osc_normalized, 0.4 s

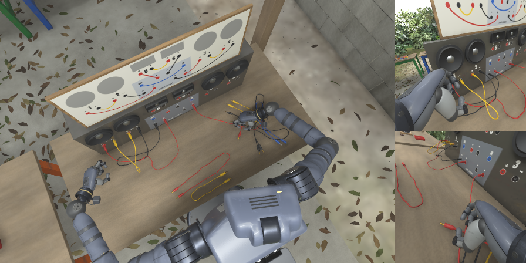R 420 -290 35, -28 30 -91, 73 68 0, 11, tips 18 29 106, 18 66 108, 6 43 74, -10 40 66, -22 39 59. L 506 418 205, 15 -57 -81, -93 20 -31, 12, tips 17 -28 106, 17 -66 108, 7 -44 74, -10 -40 66, -21 -39 60. Base. Camera 171 118 1355, 25 -13 -96, -47 -88 0

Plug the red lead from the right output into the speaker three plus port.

[-0.084, 0.074, -0.159, 0.001, -0.003, 0.061, 0.77, 0.000, 0.000, 0.000, 0.000, 0.000, 0.000, 0.000, 0.000, 0.000, 0.000, 0.000, 0.000, 0.000, 0.000, 0.000, 0.000, 0.000, 0.000, 0.000, 0.000, 0.000, 0.76, 0.000, 0.000, 0.000, 0.000, 0.000, 0.000, 0.000, 0.000, 0.000, 0.000, 0.000, 0.000, 0.000, 0.000, 0.000, 0.000, 0.000, 0.000]
